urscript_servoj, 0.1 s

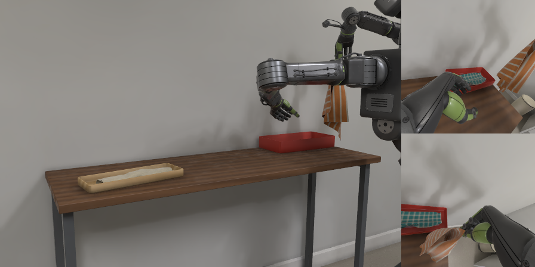R joints 125 28 -86 101 88 -114 101, 446 -125 428, -1 0 -100, 82 -58 -1, 0, tips 15 44 125, 28 49 125, 4 49 125, -13 47 122, -27 49 109. L joints 86 80 -102 119 131 -23 11, 414 177 203, -16 -80 -57, -98 20 0, 44, tips 15 -18 124, 21 -76 126, 4 -76 125, -13 -76 122, -28 -79 110. Torso joints 404. Base. Camera -851 1285 376, 88 -45 -16, -46 -89 0
servoj([2.1765, 0.4942, -1.5002, 1.7653, 1.5326, -1.9935, 1.7666]) # right
rq_move(255) # right
set_thumb([0.015, 0.044, 0.125]) # right
set_index([0.028, 0.049, 0.125]) # right
set_middle([0.004, 0.049, 0.125]) # right
set_ring([-0.013, 0.047, 0.122]) # right
set_little([-0.027, 0.049, 0.109]) # right
servoj([1.5089, 1.4008, -1.7818, 2.0785, 2.2825, -0.3937, 0.1939]) # left
rq_move(139) # left
set_thumb([0.015, -0.018, 0.124]) # left
set_index([0.021, -0.076, 0.126]) # left
set_middle([0.004, -0.076, 0.125]) # left
set_ring([-0.013, -0.076, 0.122]) # left
set_little([-0.028, -0.079, 0.110]) # left
set_torso([0.404])
set_base([0.000, 0.000, 0.0000])

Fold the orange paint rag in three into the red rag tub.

servoj([2.2110, 0.4904, -1.5468, 1.7584, 1.5578, -1.9643, 1.7726]) # right
set_thumb([0.018, 0.070, 0.114]) # right
set_index([0.019, 0.035, 0.119]) # right
set_middle([0.005, 0.042, 0.122]) # right
servoj([1.5436, 1.3960, -1.8228, 2.1119, 2.1739, -0.3396, 0.3231]) # left
rq_move(164) # left
set_thumb([0.015, -0.022, 0.124]) # left
set_index([0.021, -0.072, 0.125]) # left
set_middle([0.004, -0.071, 0.125]) # left
set_ring([-0.013, -0.071, 0.122]) # left
set_little([-0.028, -0.075, 0.110]) # left
set_base([0.000, 0.000, 0.0001])
